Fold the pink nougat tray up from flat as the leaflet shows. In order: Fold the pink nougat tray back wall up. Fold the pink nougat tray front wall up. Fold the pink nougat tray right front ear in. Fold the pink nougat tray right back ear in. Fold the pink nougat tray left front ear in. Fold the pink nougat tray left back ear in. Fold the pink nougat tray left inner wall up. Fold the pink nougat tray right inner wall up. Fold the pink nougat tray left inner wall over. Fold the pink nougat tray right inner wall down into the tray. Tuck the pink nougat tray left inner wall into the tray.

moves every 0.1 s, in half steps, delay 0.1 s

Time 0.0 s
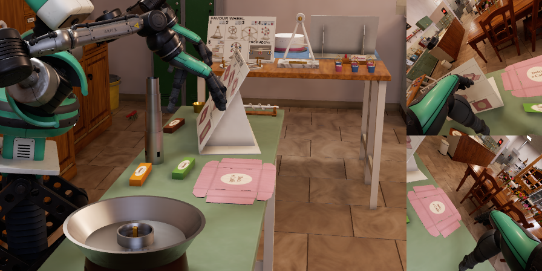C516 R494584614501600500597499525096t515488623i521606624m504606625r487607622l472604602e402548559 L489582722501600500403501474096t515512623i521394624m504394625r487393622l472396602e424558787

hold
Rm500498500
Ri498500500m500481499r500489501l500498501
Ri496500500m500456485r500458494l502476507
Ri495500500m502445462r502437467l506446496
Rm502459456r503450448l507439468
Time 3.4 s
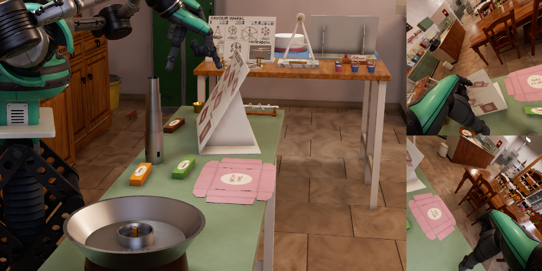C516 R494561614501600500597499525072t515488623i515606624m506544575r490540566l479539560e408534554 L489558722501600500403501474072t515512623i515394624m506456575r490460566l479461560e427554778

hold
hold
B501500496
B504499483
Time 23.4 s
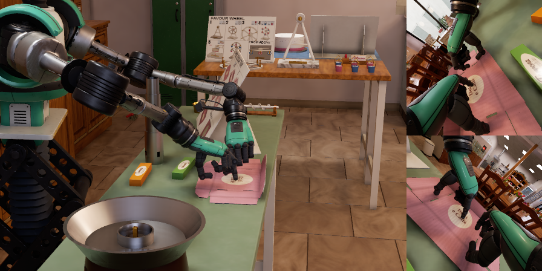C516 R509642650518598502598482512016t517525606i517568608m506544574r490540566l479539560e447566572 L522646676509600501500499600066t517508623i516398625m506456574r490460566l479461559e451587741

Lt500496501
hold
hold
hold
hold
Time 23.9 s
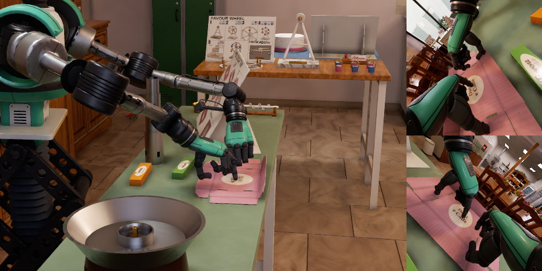C516 R509643650517598502598483512016t517525606i517568608m506544574r490540566l479539560e447566572 L522646676509600501501499600066t516509623i515398625m506456574r490460566l479461559e451587741

Li503514503
hold
hold
Lt500496501
hold
Lt500495501
Lt500495501
hold
Lt500496500
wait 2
Lt500496501
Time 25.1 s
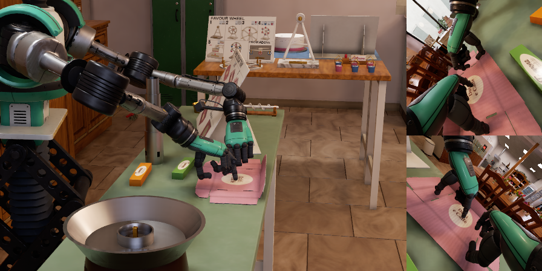C516 R509643650517598502598483512016t517525606i517568608m506544574r490540566l479539560e447566572 L522646676509600501501499600066t516509623i515399625m506456574r490460566l479461559e451587741

hold
hold
Li504514503
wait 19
R484504510500490500500e497496497
R461508517500478500500e490496490 Lt499496500
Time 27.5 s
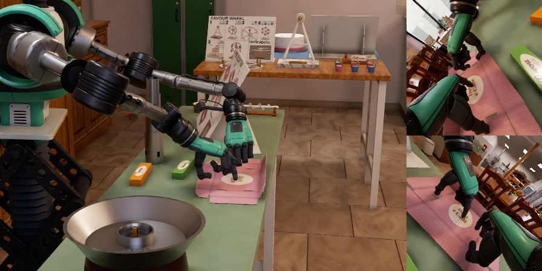C516 R509643650517598502598483513016t517525606i517568608m506544574r490540566l479539560e447566572 L522646676509600501501499600066t516509623i515399625m506456574r490460566l479461559e451587741

R450522523501474499500e488504487 Li504514503
R451534521501474499500
R467536515500474500500 Lt500495501
R489530505500476500500
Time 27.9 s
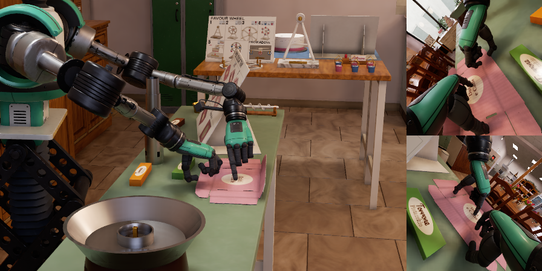C516 R498647655518598505593481531016t517525606i517568608m506544574r490540566l479539560e445567570 L522646676509600501500499600066t516509623i515398625m506456574r490460566l479461559e451587741

R510520499501484501500 L494544508508506503500
R523510498 L491544508508510503500
R531510495 L488544508510512504500i505514503
R530508496 L488544508508512503500
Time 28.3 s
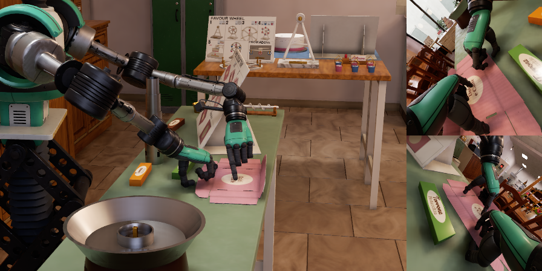C516 R498649655517598507590481540015t517526606i517568608m506544574r490540566l479539560e445567570 L522646676509600501503499600066t516509623i513399625m506456574r490460566l479461559e451587741

R523508495t500500501 L490544510508510503500t499495501i509514504
Lt498495501
Rt498502501 L491544508508506506500
Rt497502501 Li511514504
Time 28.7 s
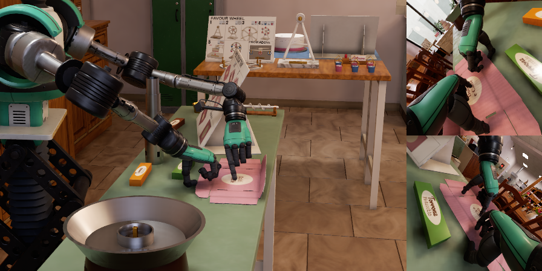C516 R500649655517598508590482540017t519524606i517568608m506544574r490540566l479539560e445567570 L521646676510599501506498600066t517508623i511399625m506456574r490460566l479461559e451587741

Rt496503501
Li512514504
Rt496504500 Li512514504
Rt496505500 Lt498496500i513514503
Rt496505500
R520504495t495506500
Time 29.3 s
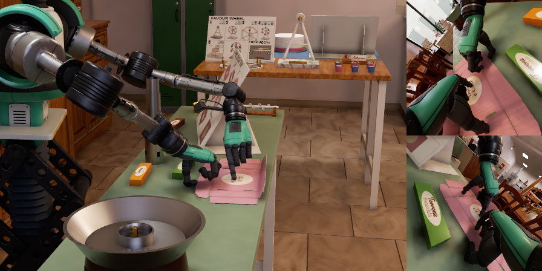C516 R500649655517598508590482540018t518523607i517568608m506544574r490540566l479539560e445567570 L521646676510600501506498600066t517508623i514398624m506456574r490460566l479461559e451587741

R523494495t495506499 Li512515504
R524486494500500497500t495507499
R527482494t495509497
R533480488499508499500t495510496e506484503
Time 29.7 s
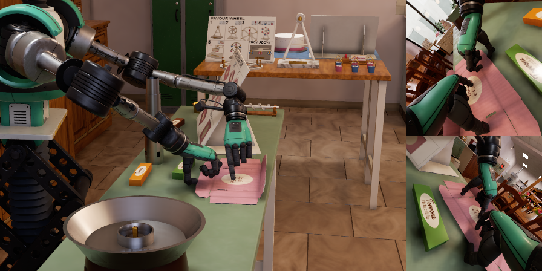C516 R501646655517598508590481540020t519520609i517568608m506544574r490540566l479539560e445566570 L521646677509600501506498600066t517507623i516397625m506456574r490460566l479461559e451587741

R540480484500514500500t494511496e507484504 Lt497497501
R547484477500518500500t494512495 Li509515504
R552492473499518499500t494513495
R554502470497518500500t493512496 Li508515503
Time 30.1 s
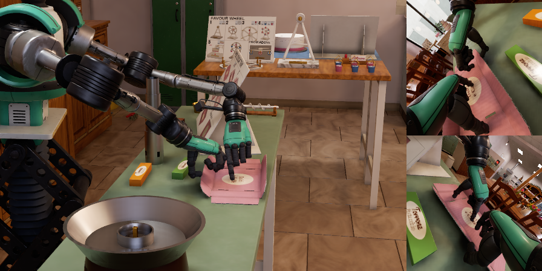C516 R505641653517598507593481532017t518524605i517568608m506544574r490540566l479539560e446563570 L521646676509600501506499600066t515508623i517398625m506456574r490460566l479461559e451587740

R549508476500518503500 Lt498496501i507514503
R544506480500518503500t498503499 Lt497496500
R539510485499516501500t499501500
R538520491t500498502
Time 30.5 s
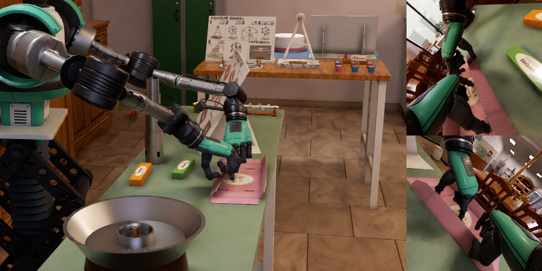C516 R514643648517598504596483520009t513532603i517568608m506544574r490540566l479539560e447564572 L521646676509600500507499600066t517508623i518399625m506456574r490460566l479461559e451587741

R534524495500504500500t501497503 Lt496495501i505514503
R511510497t502497503e504498504
R489496500t502497503 Li505515503
R473496504t502496503 Li505514503
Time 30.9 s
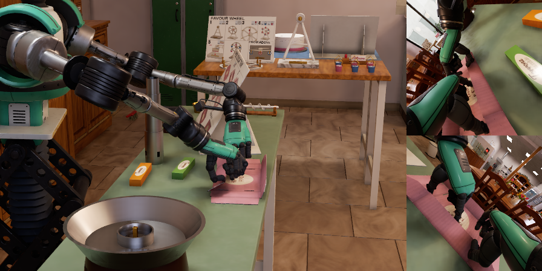C516 R516643648518598503597482517012t515529606i517568608m506544574r490540566l479539560e449564573 L521646676509600500507499600066t515508623i517399625m506456574r490460566l479461559e451587740

R466498505t502496502 Lt497496500
R477500502t502497501
Li504514503
Rt501499500 Lt497495501
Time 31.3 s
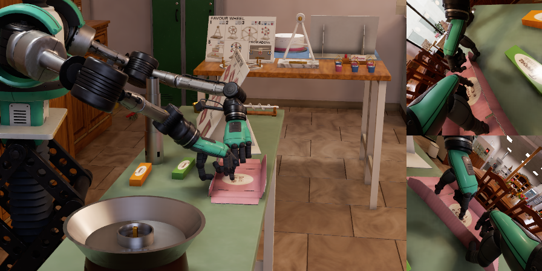C516 R510643648518598503597482517016t517524608i517568608m506544574r490540566l479539560e447564571 L521646676509600501507499600066t515508623i516398625m506456574r490460566l479461559e451587740

R506504500 Lt497495501
hold
Li504514503
R504502502t500501499
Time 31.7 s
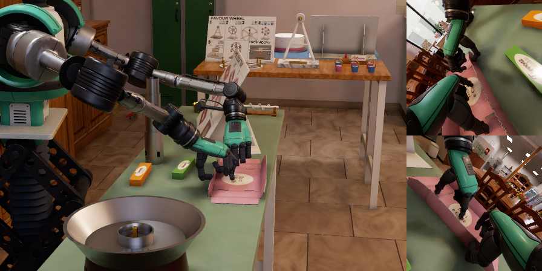C516 R510643648517598503597482517017t518524607i517568608m506544574r490540566l479539560e447564571 L521646676509600501507499600066t515508623i516398625m506456574r490460566l479461559e451587740

Lt497496500i504514503
Li504514503
Rt500501499
Lt497495501i504514503
Rt499502499
hold
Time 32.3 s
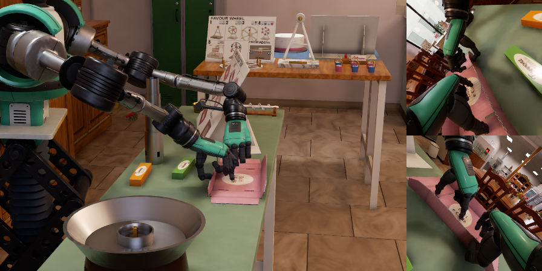C516 R510642649517598503597482517017t518524607i517568608m506544574r490540566l479539560e447564571 L521646676509600501508499600066t515508623i515398625m506456574r490460566l479461559e451587740

Li504514503
hold
Lt497495500
hold
Li504514503
hold
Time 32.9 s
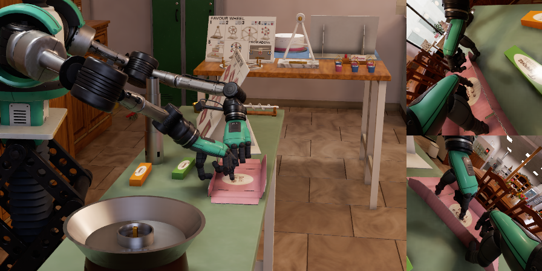C516 R510642649518598503597482517016t517525606i517568608m506544574r490540566l479539560e447564571 L520646676509600501508498600066t515508623i515398625m506456574r490460566l479461559e451587740

hold
Rt500502499
hold
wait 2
Lt497496501
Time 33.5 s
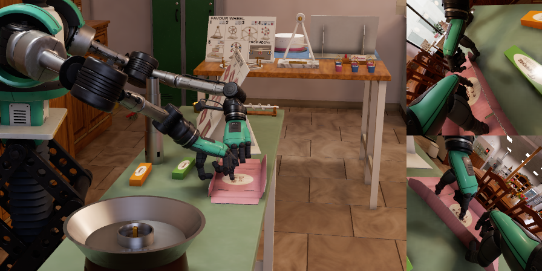C516 R510642649518598503597482517015t517526606i517568608m506544574r490540566l479539560e447564571 L520646676509600501508499600066t515508623i515398625m506456574r490460566l479461559e451587740

hold
Rt499501500
hold
Li504514503
hold
L497544508
hold
Rt500501500
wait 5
Rt500501500
Rt500500501
Rt500499500
Rt500499500
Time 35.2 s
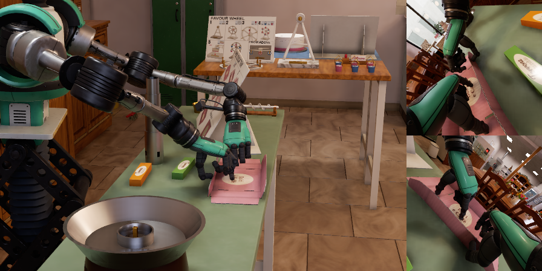C516 R510642649517598503597482517015t517526607i517568608m506544574r490540566l479539560e447564571 L520646676509600501508499600066t515508623i515398625m506456574r490460566l479461559e451587740

Rt500500499
hold
hold
Rt500501500
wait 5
R482506481487504507500t500501500 L501544507508498503500
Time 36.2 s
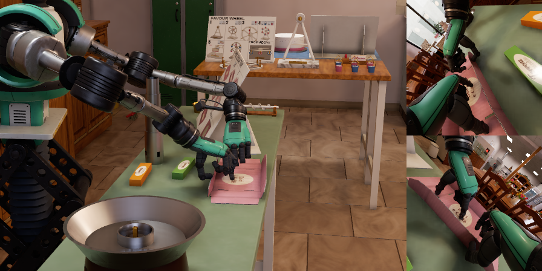C516 R510642649517598503597482517016t517525607i517568608m506544574r490540566l479539560e447564571 L520646676509600501508499600066t515508623i515399625m506456574r490460566l479461559e451587740

R464510460473510512500 L506544506508492503500
R469512441467516515500e504486502 L508542506510490502500
R490512432469516513500e506484503 L511542506510488502500
R529510450479512509500 L515542505511488503500i500514503
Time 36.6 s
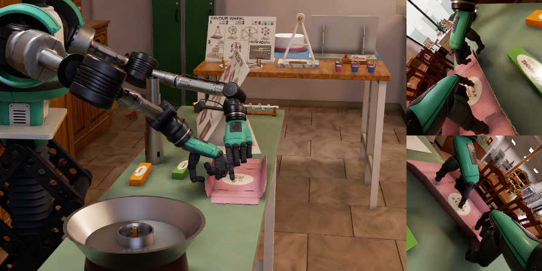C516 R503643639510598485599492511015t517526607i517568608m506544574r490540566l479539560e447562571 L521646676508600500502500600066t514508623i520399625m506456574r490460566l479461559e451587740

R566508476 L515542505513488502500
R585506502504502502500 L513542505511490500500i495513502
R582504516511500497500 Lt499496501i492512502
R563504528513500496500t500499500 Lt500496501i492513502
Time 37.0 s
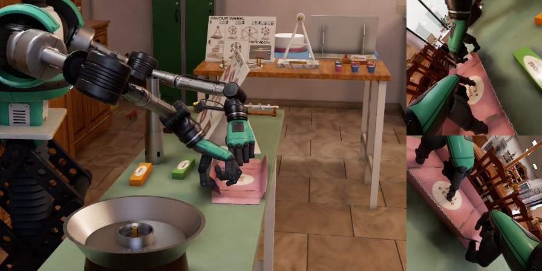C516 R515644635507598480600495507015t517526607i517568608m506544574r490540566l479539560e451562575 L523646675507600500497500600065t513508623i523400626m506456574r490460566l479461559e451587740

R543504539510500496500e521504527 Lt501496501i493513502
R526504547511500497500e519500526 Lt502496501i494513502
R516504540508500500500e515502522 Lt503496501i494513502
R507504496500500506500t501501500 Lt504496501i494513502
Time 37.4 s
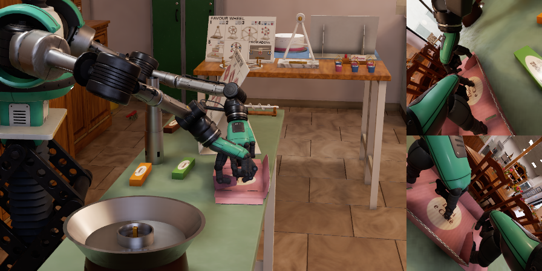C516 R522644644509599488599491507016t517525607i517568608m506544574r490540566l479539560e455563581 L523646675507600500497500600065t511508623i519400626m506456574r490460566l479461559e451587740

R504500449490502512500 Lt505496501i494513502
R524474436485506519500 Li493513501
R552454450485508525500 Lt506497501i493513501
R577462465487508527500 Li492512501
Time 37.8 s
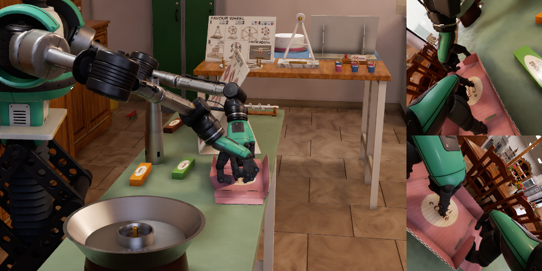C516 R524640635499598482600501504016t517525607i517568608m506544574r490540566l479539560e455558580 L522646675507600500498500600065t512508623i518400626m506456574r490460566l479461559e451587740

R588490471488506525500 Lt507497501i492513501
R570522480492504518500e530508557 Lt507497501
R534544490497502511500e519514540 Lt507497501
R487536498500502511500 Lt507497501
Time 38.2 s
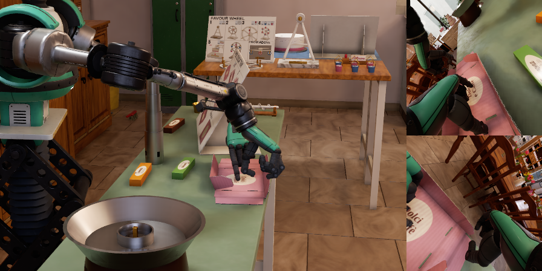C516 R537639630483595476598517500016t517525607i517568608m506544574r490540566l479539560e460559590 L523646675508600501498499600065t514508623i514400625m506456574r490460566l479461559e451587739

R449518507504504513500
R440504518508504512500 Lt507496501
R450498529511502512500 Lt508496501i498513502
R467500535511500509500
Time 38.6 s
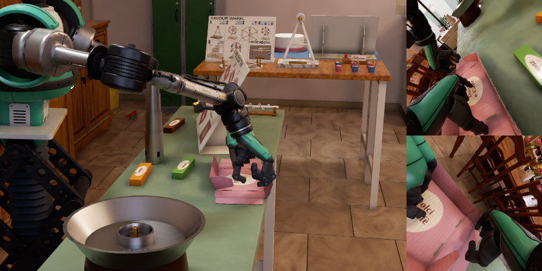C516 R527641632476595480597524499016t517525607i517569608m506544574r490540566l479539560e458559586 L523646675508600501498499600065t514509623i513400625m506456574r490460566l479461559e451587739

R481504535510500504500
R494506534510500502500
R501506527510500502500 L505540511t507497501i499513503
R501502499501500501500
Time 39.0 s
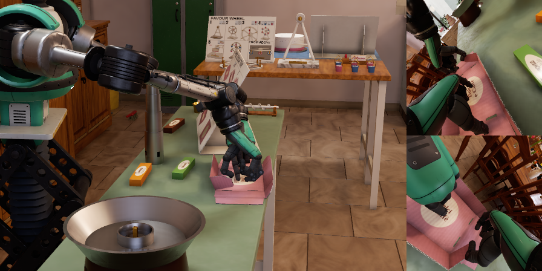C516 R522641639474595486596527501016t517525607i517569608m506544574r490540566l479539560e458559585 L523646675508600501498499600065t514508623i513400625m506456574r490460566l479461559e451587739

R504498472493500501500e496486490 Li499513502
R505500470493500501500 Lt506496501
R506502486496500501500 Li499512502
Lt505496501i499512502
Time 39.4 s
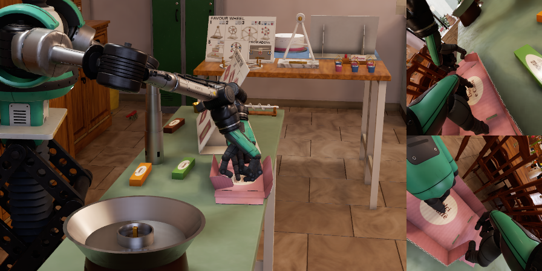C516 R521640636473595484596527500016t517525607i517569608m506544574r490540566l479539560e457558584 L523646675508600501498499600065t515508623i514400625m506456574r490460566l479461559e451587739

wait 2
Li499513502
Lt504496500
R508506500
Lt504496501
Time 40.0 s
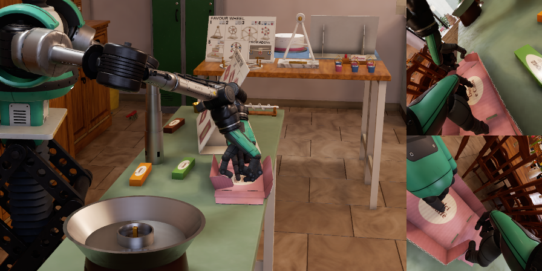C516 R521640636473595484596527500016t517525607i517569608m506544574r490540566l479539560e457558584 L523646675508600501497499600065t515508623i515399625m506456574r490460566l479461559e451587739

Lt504496501
Li500514503
hold
hold
hold
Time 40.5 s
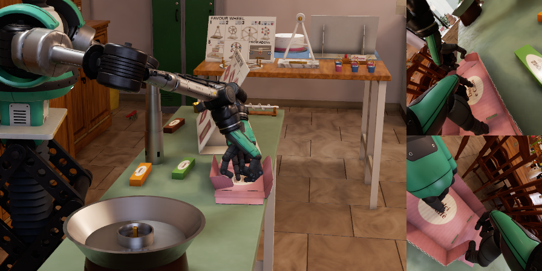C516 R521640636473595484596527500016t517525607i517569608m506544574r490540566l479539560e458558584 L523646675508600501497499600065t515508623i515399625m506456574r490460566l479461559e451587739

hold
hold
hold
hold
Lt504497500
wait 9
Li498514503
hold
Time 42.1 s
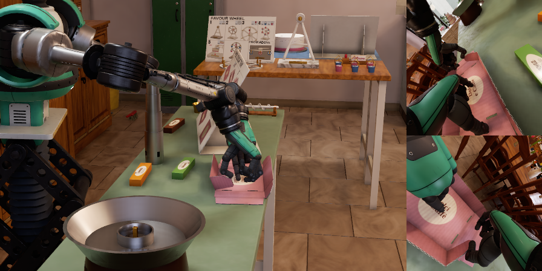C516 R521640636473595484596527500016t517525607i517569608m506544574r490540566l479539560e457558584 L523646675508600502497499600065t515508623i515399625m506456574r490460566l479461559e451587739

hold
Li499513502
hold
hold
R513494502503494500500 Li499511502
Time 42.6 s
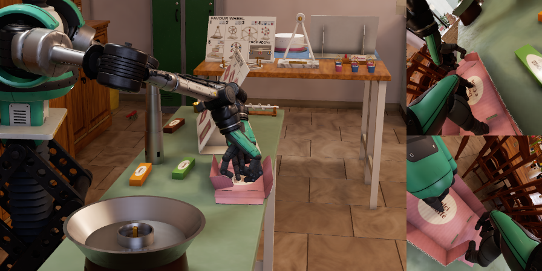C516 R521640636473595484596527500016t517525607i517569608m506544574r490540566l479539560e457558584 L523646675508600502497499600065t515508623i515401626m506456574r490460566l479461559e451587739

R524478508506486497500 Lt503496501i499510502
R544470514510480496500 Li499509502
R565476521511476495500
R579494525510476496500 Li499508502
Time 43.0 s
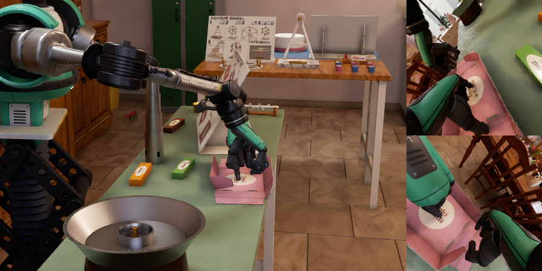C516 R529634639478597486596524514016t517525607i517569608m506544574r490540566l479539560e458557585 L523646675508600502497499600065t515508623i514401626m506456574r490460566l479461559e451587739

R581512527510478496500 Li500508502
R572532523511478495500 Li500508502
R553550515511476495500 Li500508502
R534552509511476495500 Li499508502
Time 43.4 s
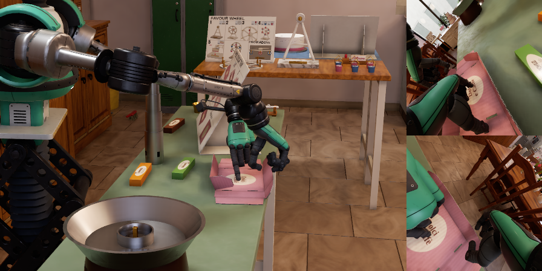C516 R543639644483598490593519532016t517525607i517569608m506544574r490540566l479539560e462564595 L523646675508600502497498600064t515507623i515400625m506456574r490460566l479461559e451587739

R517544503511478495500 Li499507502
R501528499507484496500
R484512498501492501500e495494483
R477498499497498508500
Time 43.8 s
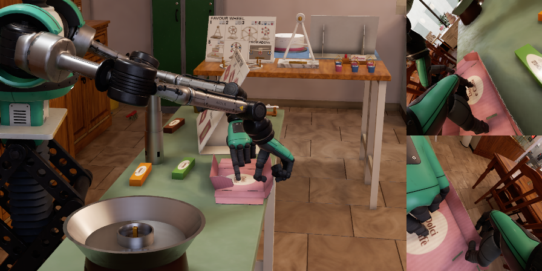C516 R542644644486599493589516543016t517525607i517569608m506544574r490540566l479539560e461567594 L523646675508600502497498600064t515507623i515399625m506456574r490460566l479461559e451587739

R479488498495500513500
R480488497494500514500 Li499506501
R482490495493500515500
R477496497492500518500
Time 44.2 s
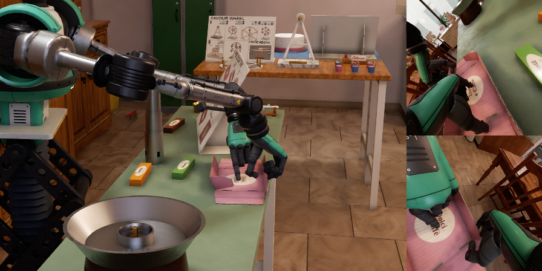C516 R536641643478597488587525543016t517525607i517569608m506544574r490540566l479539560e461564592 L523646675508600502497498600064t515507623i515400625m506456574r490460566l479461559e451586739

R473504498492500518500
R472514499495500513500 Li499505501
R473524501i500498499 Li499504501
R490518498i500497499
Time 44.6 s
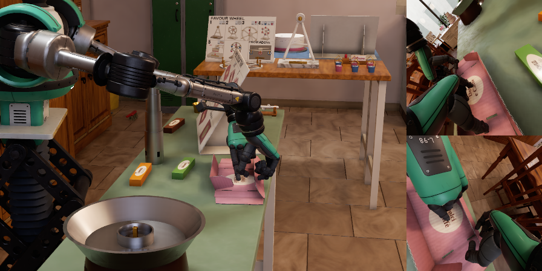C516 R530642643470594485585533541016t517525607i517570608m506544574r490540566l479539560e461564592 L523646675508600502497498600064t515507623i515400625m506456574r490460566l479461559e451586739

R517500498499500501500
R534492498
R547492497i500498500 Li499504500
R547502488497508497500
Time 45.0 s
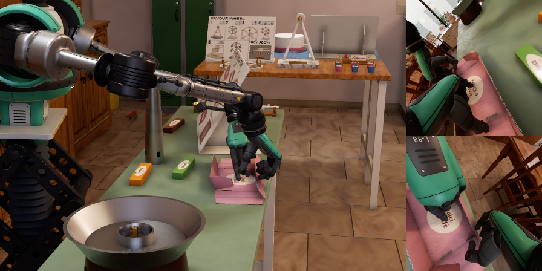C516 R533641643470594485585534541015t518526607i517568607m506544574r490540566l479539560e461564593 L523646675508600502497498600064t515507623i515399625m506456574r490460566l479461559e451586739

R542508477492520488500 Li499503500
R530508471489524483500i500500501e502486493
R519506471489522486500i500501501 Li499502500
R512506475490518490500i500501500
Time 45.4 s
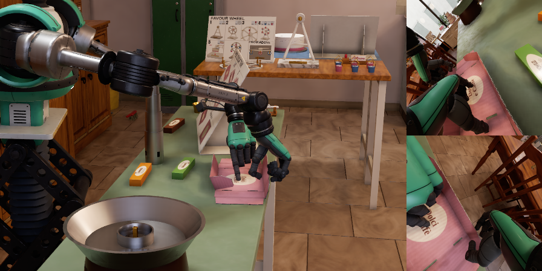C516 R540642638476596483592528526015t518526607i517568608m506543574r490540566l479539560e462563596 L523646675508600502497498600064t515507623i515400625m506456574r490460566l479461559e452587739

R509506478490516490500 Li499500499
R506506472489520488500
R501506463486526488500 Li499499499
R482504470486524494500 Li499498498
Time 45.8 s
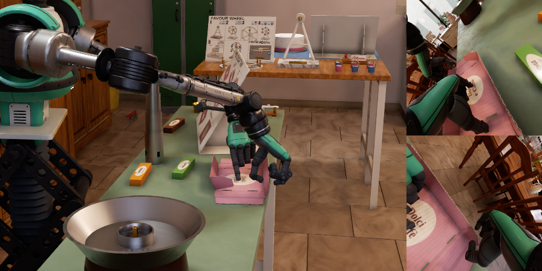C516 R541642633481596479597522512015t518526607i517568608m506544574r490540566l479539560e462561594 L523646676508600503497498600064t515507623i515399625m506456574r490460566l479461559e452587739

R456502489491516503500
R443500510501508510500e489484474 Li499497498
R446500524508504512500 Li499496498
R460500533511500512500 Li499496498
